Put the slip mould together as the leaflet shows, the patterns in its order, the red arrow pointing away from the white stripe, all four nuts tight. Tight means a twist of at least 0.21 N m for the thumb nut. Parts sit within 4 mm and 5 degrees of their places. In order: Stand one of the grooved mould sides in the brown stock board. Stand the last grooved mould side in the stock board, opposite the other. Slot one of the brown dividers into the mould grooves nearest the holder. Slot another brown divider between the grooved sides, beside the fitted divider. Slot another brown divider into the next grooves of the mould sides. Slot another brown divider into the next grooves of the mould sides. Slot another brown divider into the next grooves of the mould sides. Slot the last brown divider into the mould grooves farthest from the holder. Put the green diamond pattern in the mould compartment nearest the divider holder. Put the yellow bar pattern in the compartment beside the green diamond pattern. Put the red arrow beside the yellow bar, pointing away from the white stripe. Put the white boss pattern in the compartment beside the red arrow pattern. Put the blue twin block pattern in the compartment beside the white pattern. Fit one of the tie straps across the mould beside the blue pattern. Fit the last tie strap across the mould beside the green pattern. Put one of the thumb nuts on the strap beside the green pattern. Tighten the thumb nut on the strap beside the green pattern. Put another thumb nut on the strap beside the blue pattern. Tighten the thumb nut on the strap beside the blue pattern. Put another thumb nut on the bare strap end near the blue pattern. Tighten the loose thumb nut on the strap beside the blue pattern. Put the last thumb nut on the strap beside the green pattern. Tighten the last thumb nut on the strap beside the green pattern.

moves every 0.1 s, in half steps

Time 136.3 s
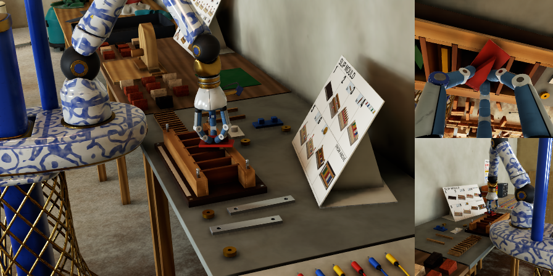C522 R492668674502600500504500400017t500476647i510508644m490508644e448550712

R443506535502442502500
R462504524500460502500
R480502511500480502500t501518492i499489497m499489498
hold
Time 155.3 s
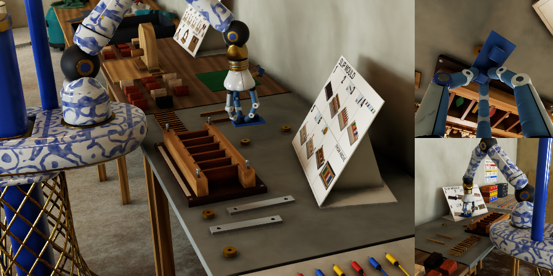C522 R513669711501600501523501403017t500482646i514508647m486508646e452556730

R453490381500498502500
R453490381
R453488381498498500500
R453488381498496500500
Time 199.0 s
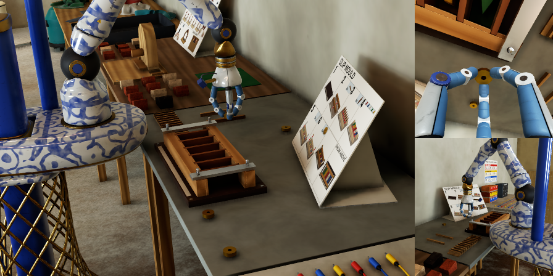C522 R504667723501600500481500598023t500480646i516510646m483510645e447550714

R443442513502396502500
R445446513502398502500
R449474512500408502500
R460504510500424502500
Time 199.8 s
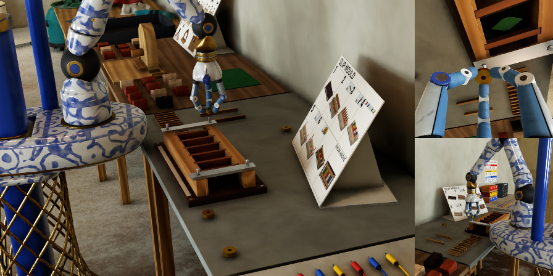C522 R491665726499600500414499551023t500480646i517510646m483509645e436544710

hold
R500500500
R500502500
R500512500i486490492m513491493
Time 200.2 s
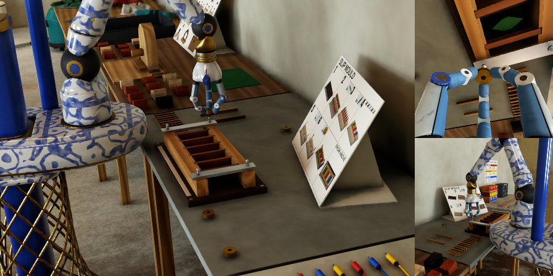C522 R491665726499600500414499551023t500480646i517510646m483509645e437544710

R498522500
R500528500500500502500
R500526500
hold
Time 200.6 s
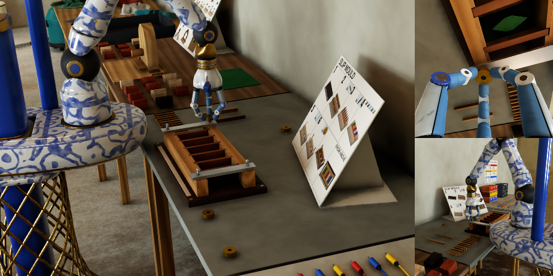C522 R491671726498600500414498551023t500480646i517510646m483509645e441546710

R500504500
hold
hold
R502500498498516500500t500514493i483488490m516489491
R502500498498536500500t500518490i479486486m521487487
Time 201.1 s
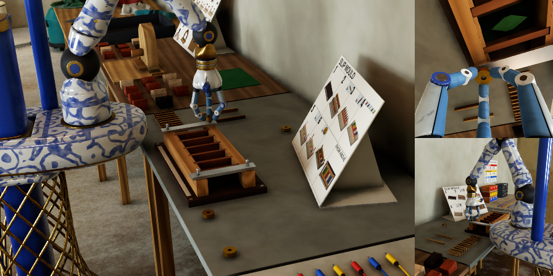C522 R491671726499600500416499554023t500480646i517510646m483510645e441546710

R500500498498572498500t500519490i478485485
R500500498500602498500i477485484m522486486e493496527
R500500500500616498500t500519490i476484484m523485485
R500500500498620498500
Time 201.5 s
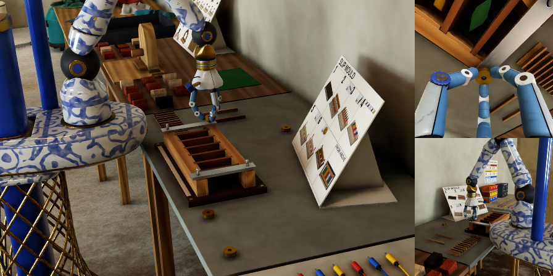C522 R491671726500600500467500594022t500481645i517509645m484510645e440546715

R500500498498620500500
R500500498500620500500
R500500500500620500500
R500498500500620500500
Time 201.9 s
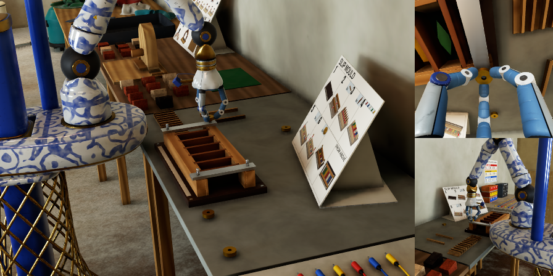C522 R491671726500600500551500586022t500481645i517509645m484510645e439546720

R500500500498620500500
R500500500498620500500
R500498500500620500500
R500500500500620498500
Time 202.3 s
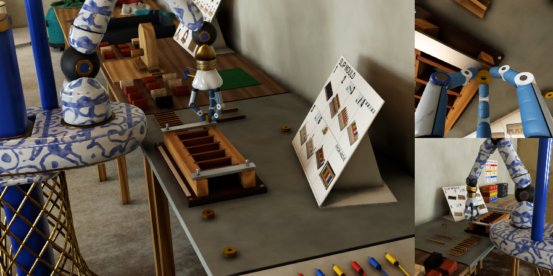C522 R491671726500600500599500516022t500480645i517509645m484509645e438546725

R500500502498620498500
R500498502498620500500
R500500502500620500500
R500500502500620498500e494508536
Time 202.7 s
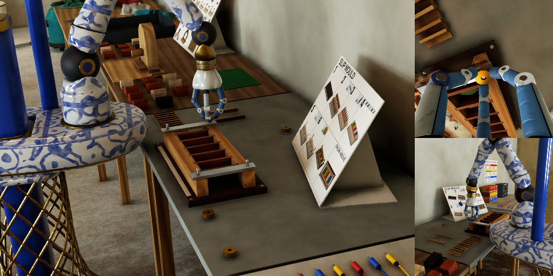C522 R491671726500600500575500434022t500480645i516509645m484510645e438547730

R502498500500620498500
R502498502500620500500m522484485
R502500502500620500500
R502500502498620500500
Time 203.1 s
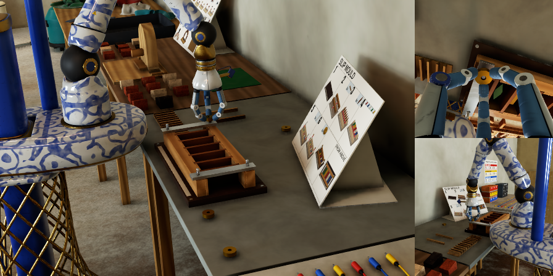C522 R490671726500600500497500400022t500481645i516510645m483509645e437549738

R502498500498620500500
R504498501500620498500
R504500501500620498500
R504498501500612500500
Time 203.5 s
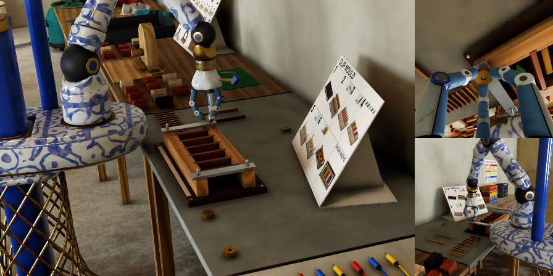C522 R490671726500600500422500438022t500481645i516510645m483509645e436552746

R504498501498572500500i478484485m523485485
R504498501498528500500
hold
hold
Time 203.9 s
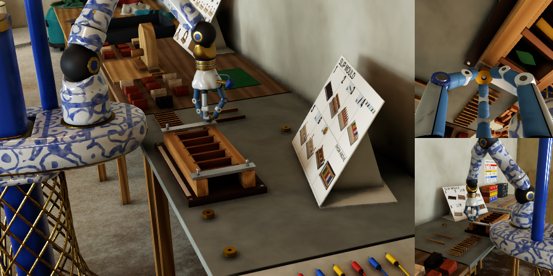C522 R490671726500600500406500467022t500481645i516510646m483509645e435554750

Rt500514493i483487489m517489490
R502500498500496500500t500505498i494495497m506496497
R502500498500488500500t500499500i501500500m499500500
R502500498500474500500t500499500i501500500m499500500
R502500500500436500500t500498500i501500500m499500500
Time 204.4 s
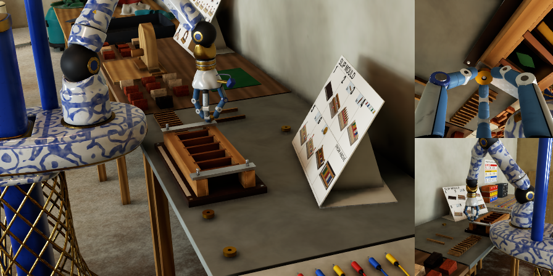C522 R491671726500600500409500459027t500479646i518512646m481510646e435553749

R500500500500398500500t500498500i502500500m499500500
R498500500502382500500t500494500i505502500m496503500
R498500500502378500500t500494501i506503500m495504500
R500500500500378500500t500495501e504488466
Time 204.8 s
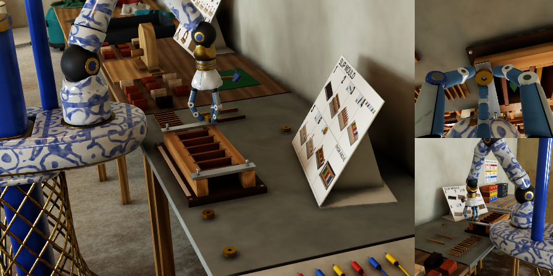C522 R491671726500600500466500406036t500474646i522513646m477512646e436549740

R500498500500378500500t500497500
R500498500500378500500t500498500
R500500498500378502500i501500500m499501500
R500500500500378502500
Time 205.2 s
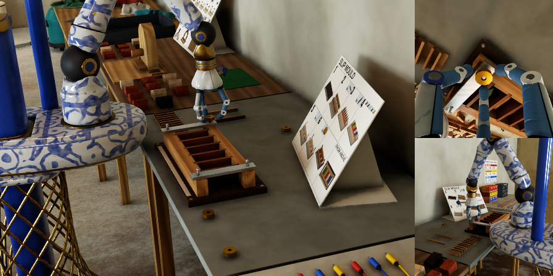C522 R491671726500600500552499415042t500471646i525515646m475514646e437547733

R500500500502380500500
R500500500502378500500
R500500498500378502500
R500500500500378502500
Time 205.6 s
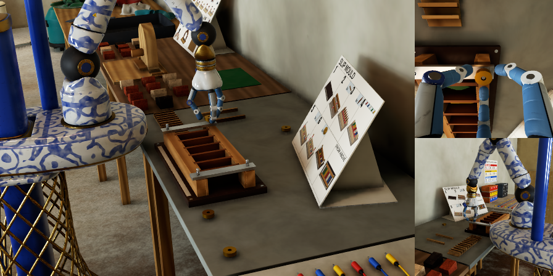C522 R491671726500600500599500487043t500471646i525514646m475515646e438546727

R500500500500378500500
R500498500502378500500
R500498500502380502500
R500500500500378502500
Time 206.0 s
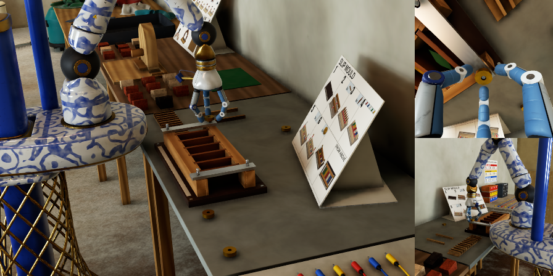C522 R491671726500600500573500568043t500471646i525514646m475515646e439546721

R500500500500378500500
R500500500500378500500e503500482
R500500500502380500500
R500500500502380500500
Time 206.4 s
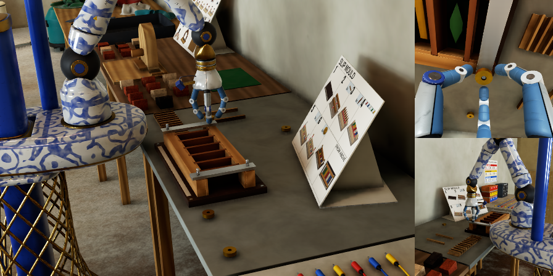C522 R491671726500600500492500600043t500471646i525514646m475515646e440546716

R500500498500378500500
R500500500500378500500
R500500500500378500500
R500500500500378500500
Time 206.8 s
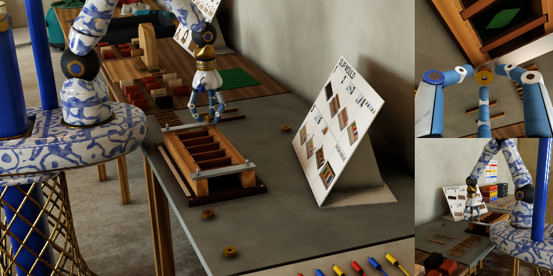C522 R491671726500600500418500557043t500471646i525514646m475515646e441546711

R498500500500386500500
R500500500500428500500
R500500500500474500500
hold
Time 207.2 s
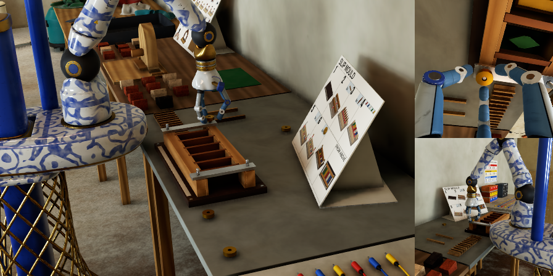C522 R491671726501600500400501506043t500471646i525514646m475515646e441547707

R500498500500500500500
hold
hold
Rt500502500i498499500m502499500
R500500500500502500500t500507500i493496500m507496500
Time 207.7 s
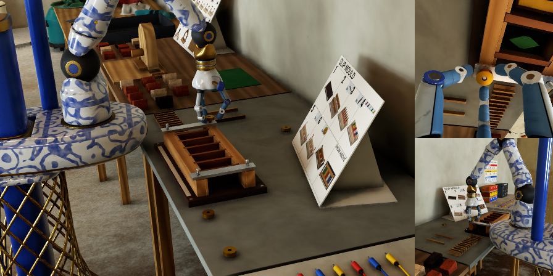C522 R491671726501600500400501506042t500471646i525514646m475515646e441547707

R498500500500504500500t500506500i495497500m505497500
R498500500500506500500t500506498i492495497m508495497
R500500500500510500500t500501500i499499500m501499500
R500500500500520500500t500503501i497499501m503498501
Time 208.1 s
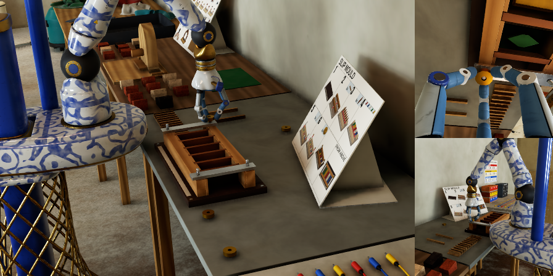C522 R491671726501600500401501510027t500478645i519510646m482511645e441547707

R500500500500556500500i502502501m497501501
R500500500500592500500t500503500i501501500
R500500500500610500500t500506497i489494495m510494495
R500500500500614500500t500514492i479488489m521488489
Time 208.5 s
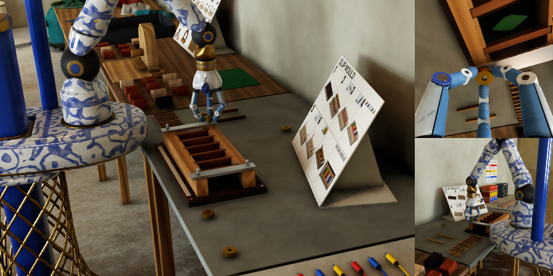C522 R491671726500600500422500563026t500480646i519511646m481510645e441546711

R500498500500614500500t500520489i474485484m526486485e495498532
R500498500500616500500t500519490m523488487
R500498500498614500500
R498498500498614500500m521489487
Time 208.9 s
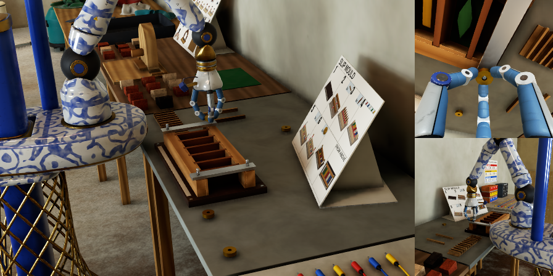C522 R491672726500600500495500600022t500481646i518509646m484508645e440546717

R498498502500614500500t500518491i476487485
R500498502500614498500
R500498502500614500500
R500498502500614500500t500517491i477487486m521491488
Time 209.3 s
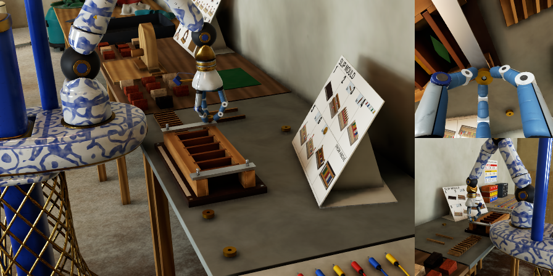C522 R491672726500600500562500578022t500481646i517509646m484507645e439546721

R500498502498614500500
R500498502498614500500
R500498502500614500500
R500498502500614498500i478486486
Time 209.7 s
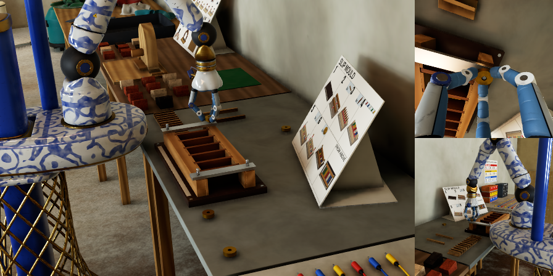C522 R490672726500600500600500496022t500481646i517509646m483508645e438546726

R502498502500614498500
R502498502500614500500
R502498502500614500500e494506536
R502498502498614500500
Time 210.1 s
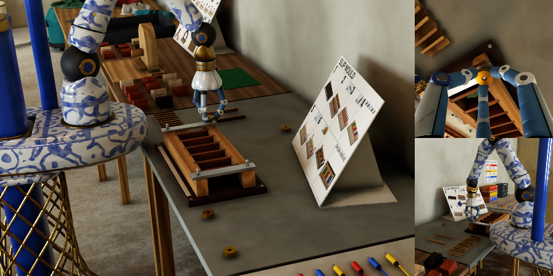C522 R490672726500600500564500423022t500481646i517509646m484508645e438547732

R502498502498614500500
R502498502500614500500
R502498500500616498500
R502498500498614498500
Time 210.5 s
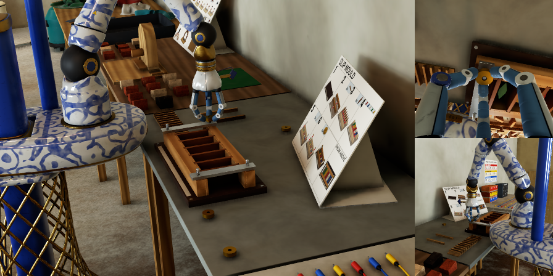C522 R490672726500600500486500401022t500481645i518509646m484508645e437549739

R502498500498614500500
R502498500500614500500
R500498500500614500500
R500498500500606500500
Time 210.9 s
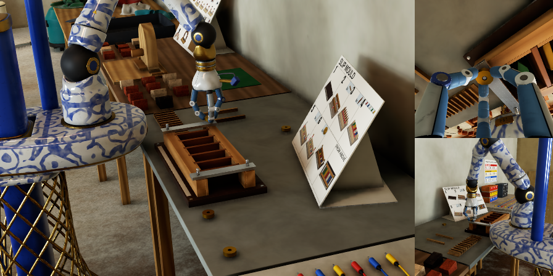C522 R490672727500600500417500444022t500481645i518509646m484508645e436552747

R500498500498568500500
R500498500498526500500
Rt500514493i480487488m518491490
Rt500511495i484489491m514493493
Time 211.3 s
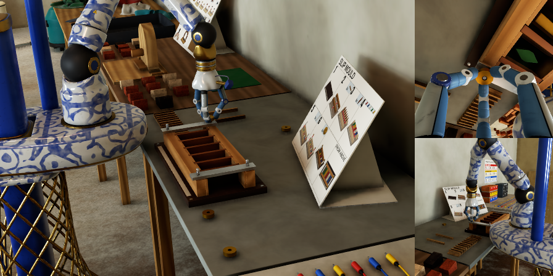C522 R490672727500600499404500472022t500481646i518509646m484508645e435554751

Ri484490491m514494493
hold
R500496498
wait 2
Rt500509496i487492493m511494494
R498496500500498500500t500503499i495497498m504498498
R498496500500490500500t500499500i501500500m500501500
